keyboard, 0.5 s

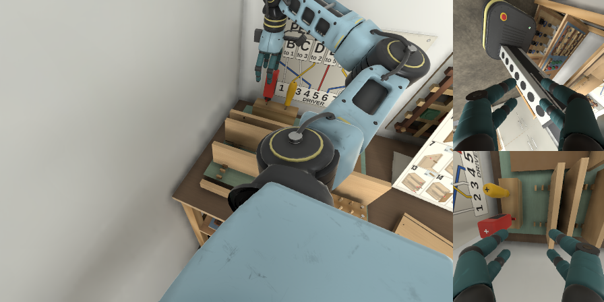R 137 299 596, 5 99 12, -40 13 -91, 61, tips 19 -39 131, 19 39 131, -19 39 131, -19 -39 131. L -199 537 -314, 55 71 44, 1 -54 84, 37, tips 19 27 131, 19 -26 131, -19 -27 131, -19 26 131. Base. Head -62 50. Camera 577, 0 77 64, 100 0 0

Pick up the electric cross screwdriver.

R> d34 f12 w72 k6 j3 L> w1
